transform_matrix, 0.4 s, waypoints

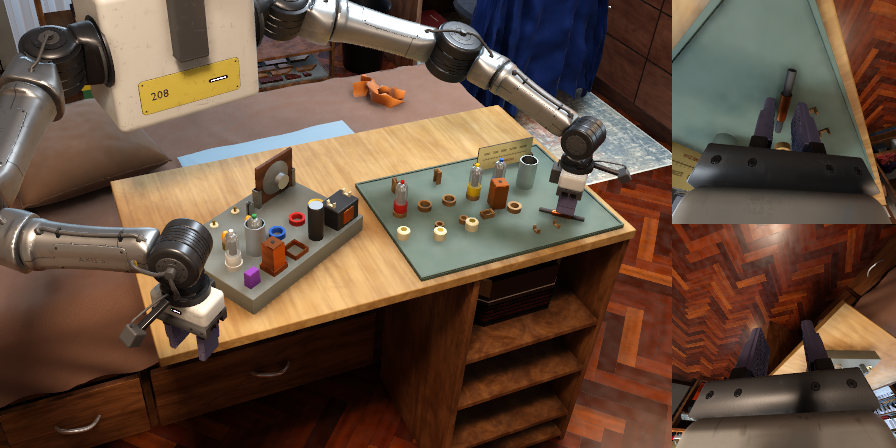R 579 -235 979, 0 0 -100, -87 -49 0, 42. L 507 678 823, 0 1 -100, 57 -82 0, 23. Base. Camera 1344 -492 1829, -65 43 -62, 54 84 1
right matrix: 0.494 -0.869 0.000 0.579 -0.869 -0.494 0.000 -0.235 0.000 0.000 -1.000 0.979; gripper: 0.042
left matrix: 0.824 0.566 0.002 0.507 0.566 -0.824 0.006 0.678 0.005 -0.004 -1.000 0.823; gripper: 0.023
base: 0.000 0.000 0.000

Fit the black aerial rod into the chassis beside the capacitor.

right matrix: 0.494 -0.869 0.000 0.579 -0.869 -0.494 -0.002 -0.236 0.001 0.001 -1.000 0.979
left matrix: 0.829 0.559 -0.003 0.502 0.559 -0.829 -0.001 0.674 -0.003 -0.001 -1.000 0.823; gripper: 0.020
